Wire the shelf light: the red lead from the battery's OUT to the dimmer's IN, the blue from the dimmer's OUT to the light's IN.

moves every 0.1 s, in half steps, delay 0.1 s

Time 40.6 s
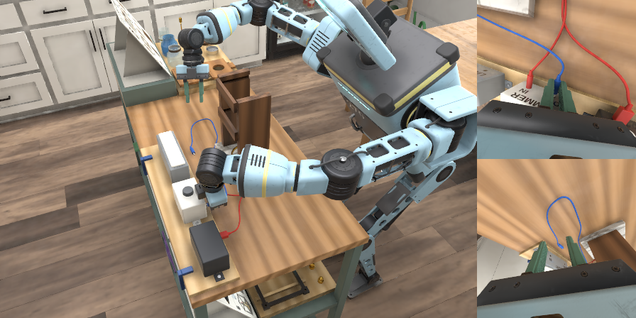C542 R456701547501591459600500501038e516646618 L474720443492596528537529412011e556669419

L480502491498498504500
L476502491
L478502490
hold
hold
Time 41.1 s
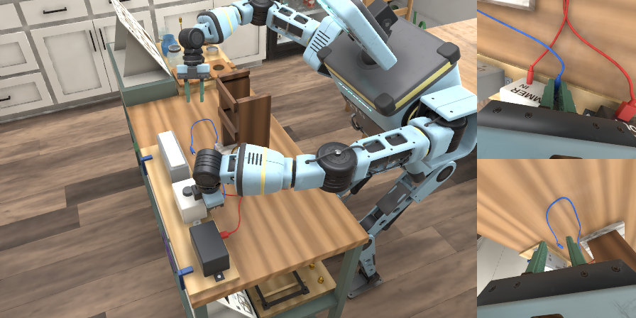C542 R457701547501591459600500501038e516646618 L473720442493596528537529412011e554669424

hold
L493500497
L500500500
R498502499 L502500501
hold
hold
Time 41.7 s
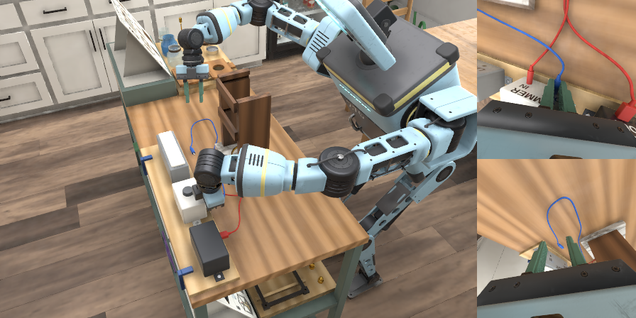C542 R456701547501591459600500501038e516646618 L473720442490596528537529412011e555669420

hold
R500504482 L502500501500500500514
R497508463500498500497
R498514444500496500500
R496518432497496501500
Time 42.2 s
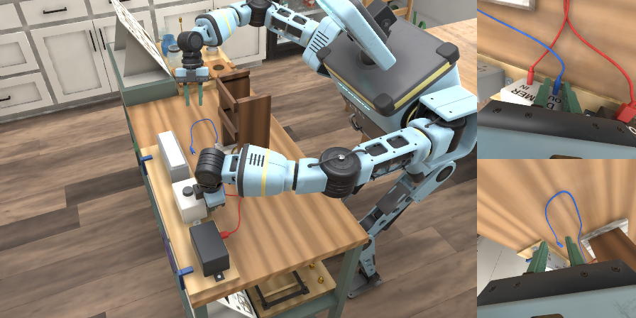C542 R456703538502591459600500503035e513645613 L473720442490596528537529412025e556669420

R495520425497496501500 L498500499
R495522425497496501500
R497524426
R496528428498496499497 L503496499
R496532432497496501500 L505476494
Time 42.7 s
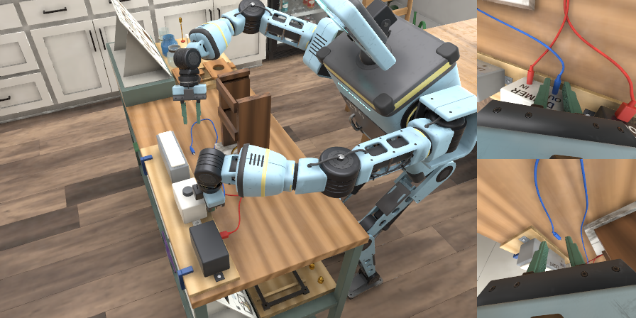C542 R455710518503591458600499507032e506647598 L473719442490596528537529412025e555669420

R498534437497496501500 L511452485499500502515
R500528453 L523436480492498507500
R500522471 L533430476487496514500e546454426
R501516485 L543432474483496518515
R501506494 L555438473479496521500
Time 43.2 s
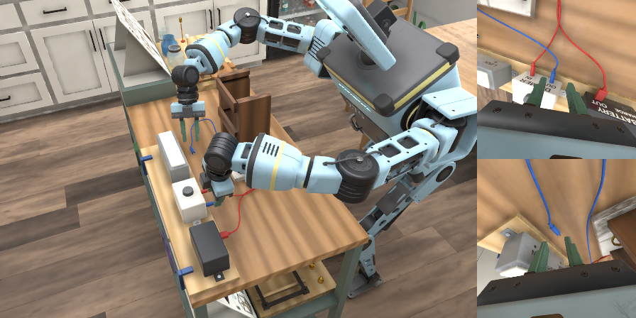C542 R455716509504590457600500508032e503650589 L482702436479596516536523410055e565659406

L566444471478496523516
L576444469477496525500
R500500500500498500500 L581444469475494526500
L566454473476494524500
L544466481477496520500
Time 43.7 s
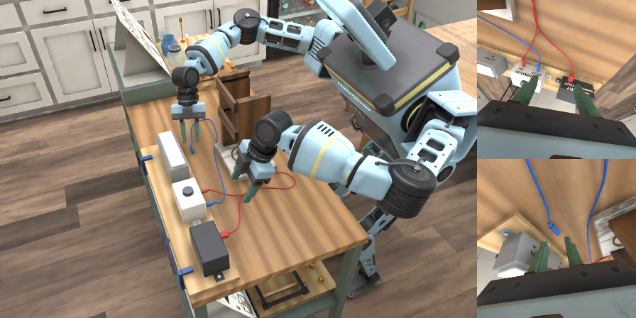C542 R455716509504590457600500509032e503650589 L500688428456590494537512408070e586650388

R500502500 L522482490486498511500
hold
hold
L499500502500500500500
L500500500
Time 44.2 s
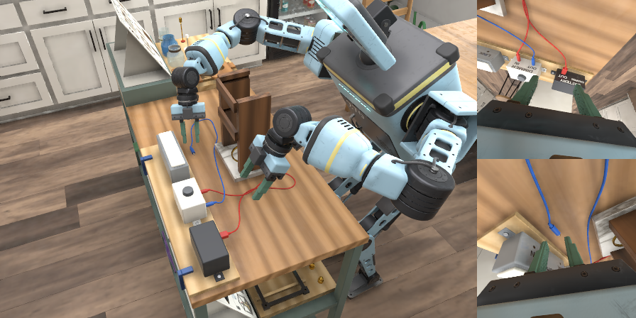C542 R455717509504590457600500509032e503650589 L502687428453588490537509408070e588649386

hold
hold
R501518503
R501538503
R501548503503502499500
R499542502
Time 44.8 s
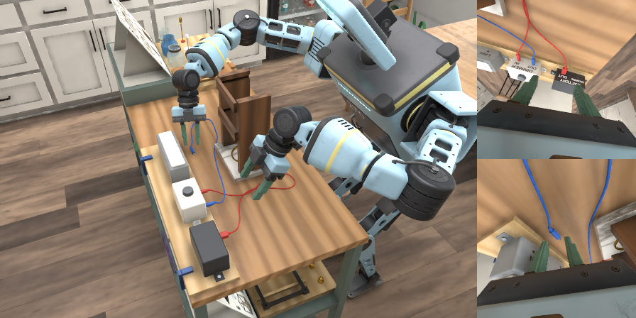C542 R455722509504590457600500508032e502653589 L502687428453588490537509408070e589649386

R502526501502500501500
R500508500
R500502500
R500502500500500500468
hold
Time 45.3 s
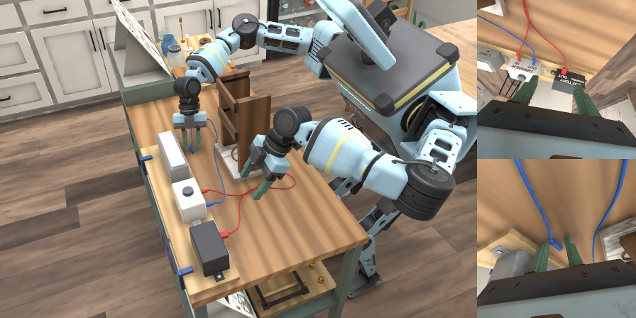C542 R455726509503591458600500508031e502654588 L502687428453588490537509408070e589649386

hold
hold
R500498500
R500484500
R500468500
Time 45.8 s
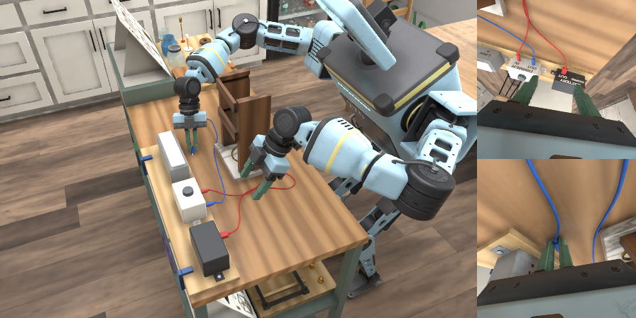C542 R455725509504591458600500508010e502654588 L502687427454588490537509408070e589649386

R500458500
R500462500
R498476499
hold
hold
